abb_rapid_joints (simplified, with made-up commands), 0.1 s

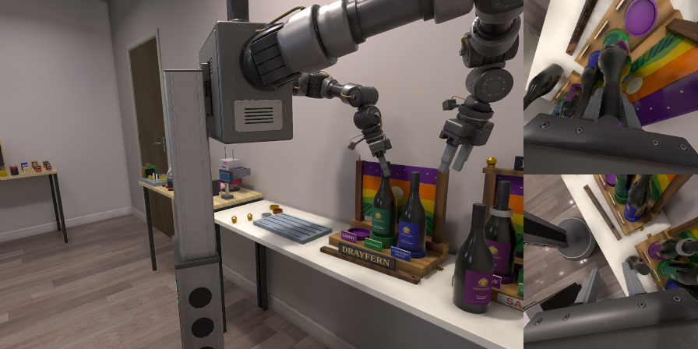R joints 112 48 -125 105 -53 22 -127, 506 -293 391, -4 34 -94, 99 10 0, 40. L joints 89 15 -105 90 -59 -13 126, 590 51 312, 27 -21 -94, 61 79 0, 29. Torso joints 909. Base. Camera -172 -905 542, 28 94 -19, 95 -30 -4
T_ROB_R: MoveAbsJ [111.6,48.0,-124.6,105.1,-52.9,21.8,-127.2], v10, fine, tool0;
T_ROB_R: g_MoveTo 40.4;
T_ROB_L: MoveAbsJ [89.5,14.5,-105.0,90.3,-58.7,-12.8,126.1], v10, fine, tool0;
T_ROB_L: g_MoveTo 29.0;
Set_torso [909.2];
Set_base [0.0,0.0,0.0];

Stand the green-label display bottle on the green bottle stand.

T_ROB_R: MoveAbsJ [111.6,48.0,-124.6,105.1,-52.9,21.8,-127.1], v10, fine, tool0;
T_ROB_L: MoveAbsJ [89.0,14.5,-105.1,90.2,-58.4,-13.2,125.8], v40, fine, tool0;
T_ROB_L: g_MoveTo 23.0;
Set_base [-0.1,0.0,0.0];
